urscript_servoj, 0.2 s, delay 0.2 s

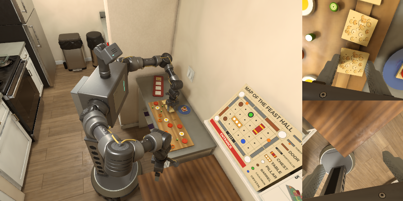R joints -56 134 48 119 -65 12 157, 458 -349 261, 0 0 -100, 0 -100 0, 110. L joints 83 44 -115 99 -61 -10 -95, 479 339 48, 0 0 -100, 86 51 0, 49. Torso joints 926. Base. Camera 461 -805 1217, -11 72 -69, 98 19 4
servoj([-0.9800, 2.3407, 0.8316, 2.0782, -1.1275, 0.2123, 2.7451]) # right
rq_move(0) # right
servoj([1.4506, 0.7677, -2.0120, 1.7298, -1.0627, -0.1703, -1.6635]) # left
rq_move(141) # left
set_torso([0.926])
set_base([0.000, 0.000, 0.0000])

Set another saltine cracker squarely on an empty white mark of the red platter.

servoj([1.4707, 0.9769, -2.0013, 1.8054, -1.0803, -0.1735, -1.5890]) # left
rq_move(142) # left
